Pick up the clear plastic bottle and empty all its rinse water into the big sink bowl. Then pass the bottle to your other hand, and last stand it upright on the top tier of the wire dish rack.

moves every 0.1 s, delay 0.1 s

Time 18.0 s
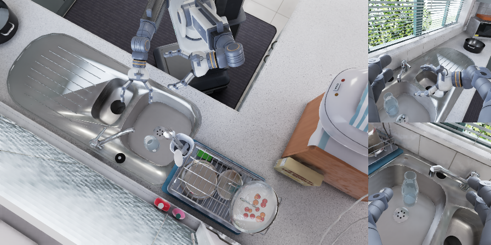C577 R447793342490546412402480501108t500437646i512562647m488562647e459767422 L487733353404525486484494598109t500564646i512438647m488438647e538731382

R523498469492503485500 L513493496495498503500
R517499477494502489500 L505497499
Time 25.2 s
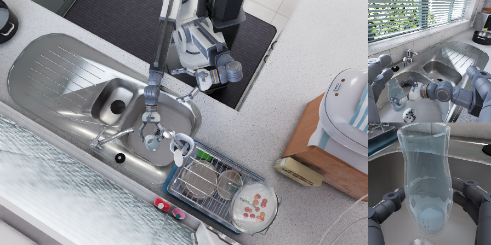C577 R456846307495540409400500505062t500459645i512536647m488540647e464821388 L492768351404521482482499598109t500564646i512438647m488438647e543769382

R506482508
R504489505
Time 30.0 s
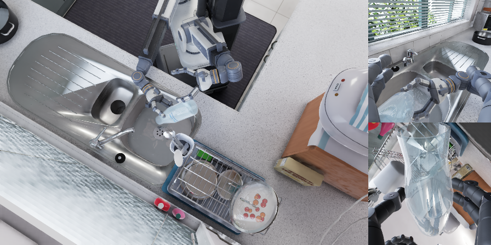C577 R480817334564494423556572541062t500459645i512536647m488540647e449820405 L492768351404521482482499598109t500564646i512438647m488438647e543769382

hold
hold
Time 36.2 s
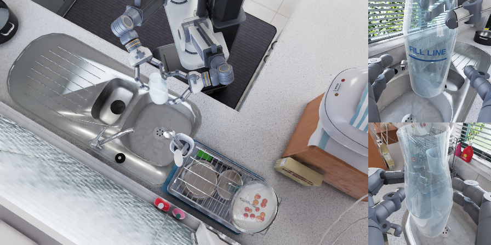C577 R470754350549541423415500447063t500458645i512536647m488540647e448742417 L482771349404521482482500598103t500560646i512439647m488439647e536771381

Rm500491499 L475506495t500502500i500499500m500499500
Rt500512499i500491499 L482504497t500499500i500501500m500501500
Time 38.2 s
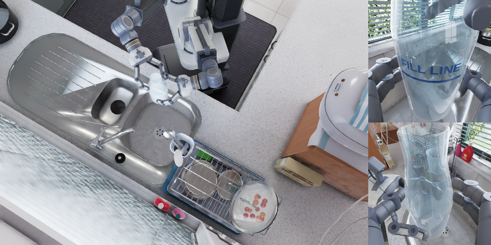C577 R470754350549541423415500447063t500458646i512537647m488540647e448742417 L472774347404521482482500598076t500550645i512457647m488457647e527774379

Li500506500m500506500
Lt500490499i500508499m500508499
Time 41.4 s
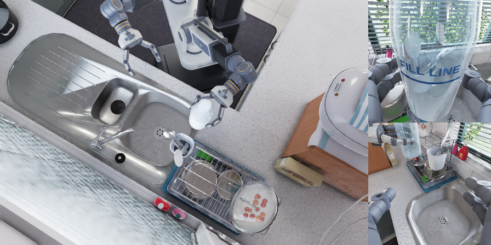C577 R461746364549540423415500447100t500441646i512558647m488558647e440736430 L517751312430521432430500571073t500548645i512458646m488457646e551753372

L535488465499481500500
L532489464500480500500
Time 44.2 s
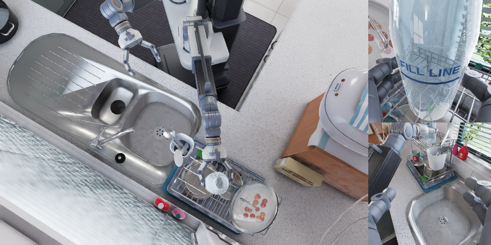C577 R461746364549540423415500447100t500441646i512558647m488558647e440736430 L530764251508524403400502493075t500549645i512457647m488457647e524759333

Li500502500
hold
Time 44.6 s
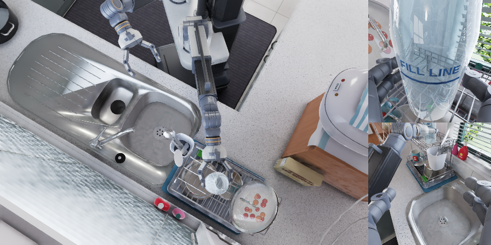C577 R461746364549540423415500447100t500441646i512558647m488558647e440736430 L530764251508524403400502493075t500549645i512457647m488457647e524759333

L501498502
hold
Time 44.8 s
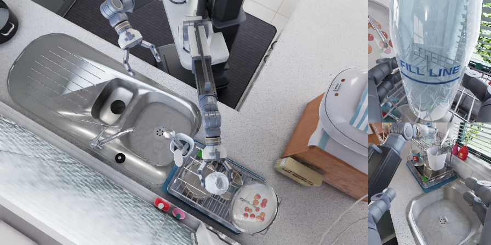C577 R461746364549540423415500447100t500441646i512558647m488558647e440736430 L530763251508524403400502493075t500549645i512457647m488457647e524759333

hold
hold
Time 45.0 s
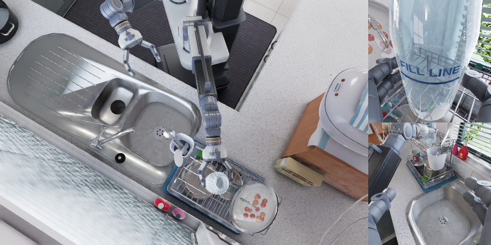C577 R461746364549540423415500447100t500441646i512558647m488558647e440736430 L531763251508524403400502493075t500549645i512457647m488457647e524759333

Lt500498500i500501500m500501500
Lt500499500i500500501m500500501
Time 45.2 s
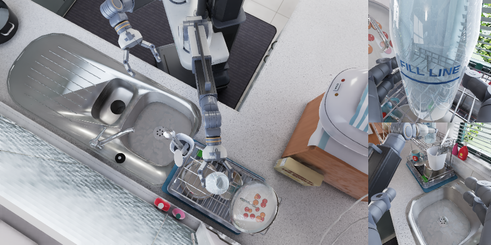C577 R461746364549540423415500447100t500441646i512558647m488558647e440736430 L531763251508524403400502493075t500549645i512457647m488457647e524759333

Lt500502500i500498500m500498500
Lt500503500i500497500m500497500
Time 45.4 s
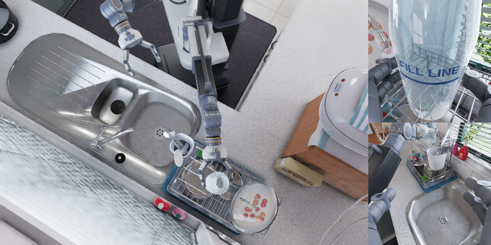C577 R461746364549540423415500447100t500441646i512558647m488558647e440736430 L531763251508524403400502493076t500549645i512456647m488455647e524759333

Lt500504500i500496500m500496500
Lt500507500i500491500m500491500
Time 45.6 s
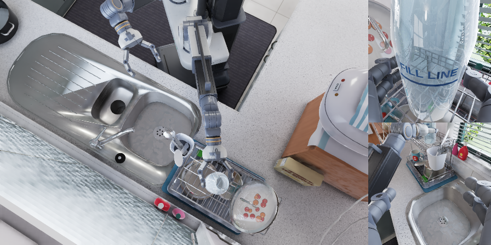C577 R461746364549540423415500447100t500441646i512558647m488558647e440736430 L531763251508524403400502493080t500551645i512454647m488454647e524759333

Lt500505500i500491500
hold
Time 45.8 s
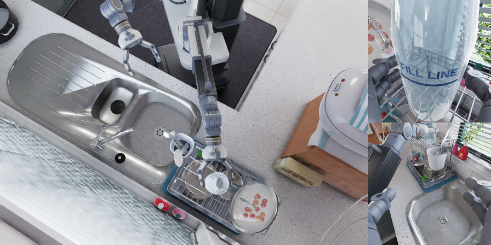C577 R461746364549540423415500447100t500441646i512558647m488558647e440736430 L531763251508524403400502493089t500555646i512449647m488449647e524759333

Lm500497499
hold
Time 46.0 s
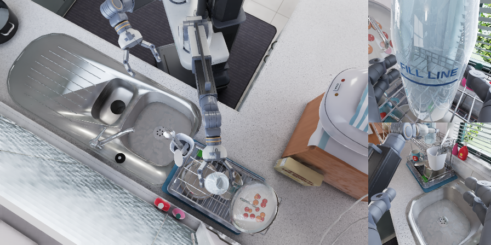C577 R461746364549540423415500447100t500441646i512558647m488558647e440736430 L531763251508524403400502493093t500556646i512446647m488446647e524759333

hold
hold
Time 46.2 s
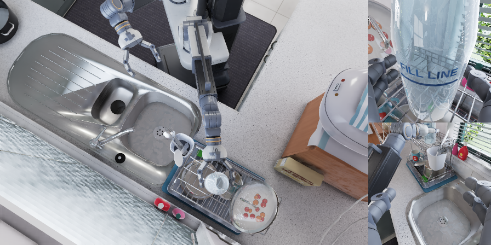C577 R461746364549540423415500447100t500441646i512558647m488558647e440736430 L531763251508524403400502493094t500556646i512445647m488445646e524759333

L499497507t500507500i500492499m500492500
L498493517501500500500t500508500
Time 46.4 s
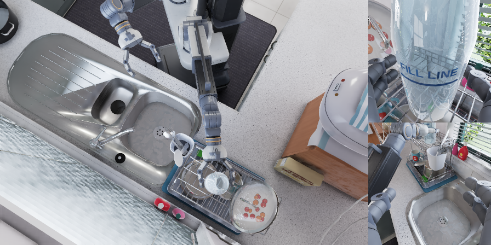C577 R461746364549540423415500447100t500441646i512558647m488558647e440736430 L531763251508524403400502493095t500557646i512445647m488445646e524759333

L497488529t500506500
L497484540
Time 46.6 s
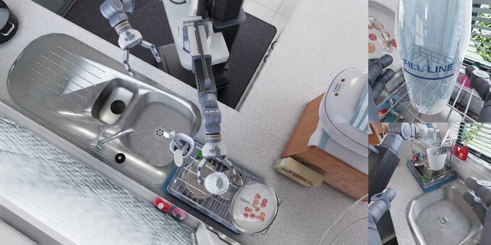C577 R461746364549540423415500447100t500441646i512558647m488558647e440736430 L530762255508525403400502493107t500563646i512439646m488438647e524758335

L496482546i500499500
L496481549
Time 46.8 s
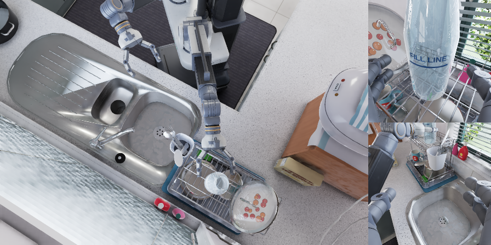C577 R461746364549540423415500447100t500441646i512558647m488558647e440736430 L529758263508525403400502493109t500564646i512438646m488437646e523756342

L497483543
L498487533
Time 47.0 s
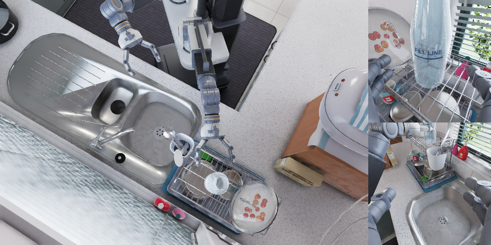C577 R461746364549540423415500447100t500441646i512558647m488558647e440736430 L528755273508525403400502493110t500564646i512437646m488437646e523754351

L499492520
L499496509
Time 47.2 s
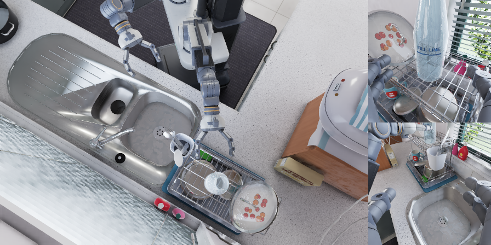C577 R461746364549540423415500447100t500441646i512558647m488558647e440736430 L528752279508525403400502493110t500564646i512437646m488437646e522752358

hold
hold
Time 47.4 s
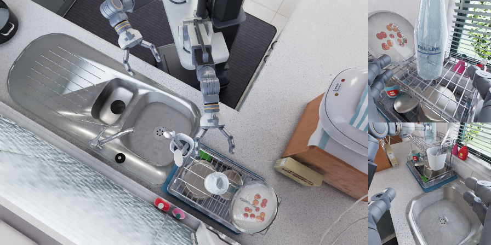C577 R461746364549540423415500447100t500441646i512558647m488558647e440736430 L528752280508525403400502493110t500564646i512437646m488437646e522751359

hold
hold
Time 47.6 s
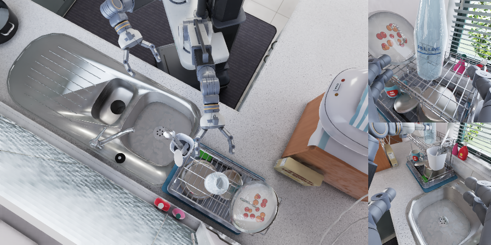C577 R461746364549540423415500447100t500441646i512558647m488558647e440736430 L528752280508525403400502493110t500564646i512437646m488437646e522751359

hold
hold
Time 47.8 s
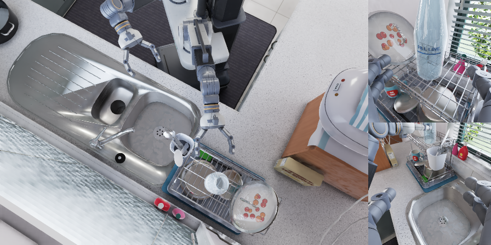C577 R461746364549540423415500447100t500441646i512558647m488558647e440736430 L528752280508525403400502493110t500564646i512437646m488437646e522751359

hold
hold
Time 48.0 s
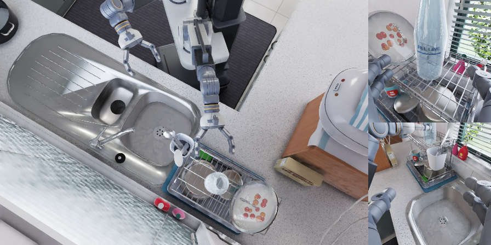C577 R461746364549540423415500447100t500441646i512558647m488558647e440736430 L528752280508525403400502493110t500564646i512437646m488437646e522751359

hold
hold
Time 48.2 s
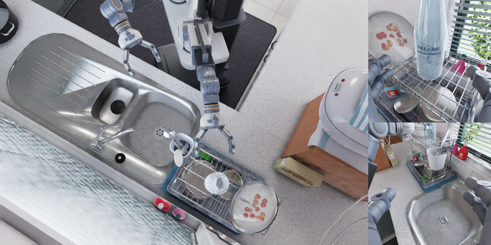C577 R461746364549540423415500447100t500441646i512558647m488558647e440736430 L528752280508525403400502493110t500564646i512437646m488437646e522751359

hold
hold
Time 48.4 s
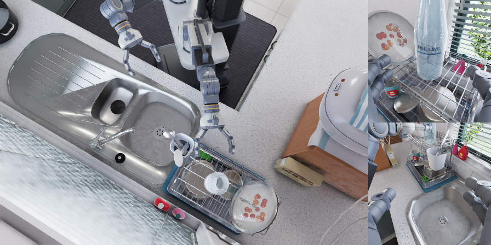C577 R461746364549540423415500447100t500441646i512558647m488558647e440736430 L528752280508525403400502493110t500564646i512437646m488437646e522751359

hold
hold
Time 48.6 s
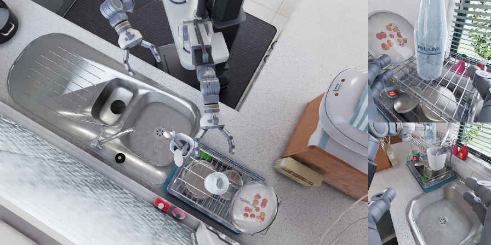C577 R461746364549540423415500447100t500441646i512558647m488558647e440736430 L528752280508525403400502493110t500564646i512437646m488437646e522751359

hold
hold
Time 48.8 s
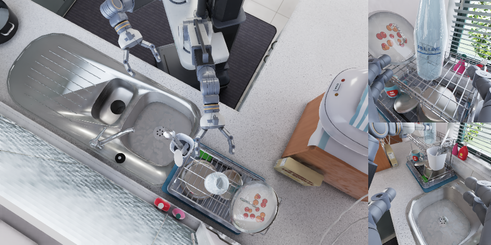C577 R461746364549540423415500447100t500441646i512558647m488558647e440736430 L528752280508525403400502493110t500564646i512437646m488437646e522751359

done
